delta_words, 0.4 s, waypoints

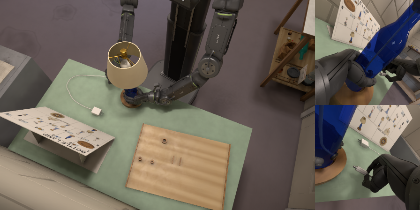R -208 1077 590, 0 100 -1, -76 -1 -65, 0, tips 14 31 90, 16 45 91, 5 38 52, -9 36 47, -18 35 42. L -129 1060 525, -74 19 65, 66 0 75, 41, tips 12 -11 103, 17 -64 104, 4 -65 105, -11 -69 102, -23 -79 90. Base. Camera 1126, 2 92 39, 100 -2 0

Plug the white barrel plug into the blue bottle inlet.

R right 19 down 1 near 7 cw 1 open 1t502506498i501494497r500500500l500500500 L right 0 close 15t502464490i499520496m499511497r501507499l500500500
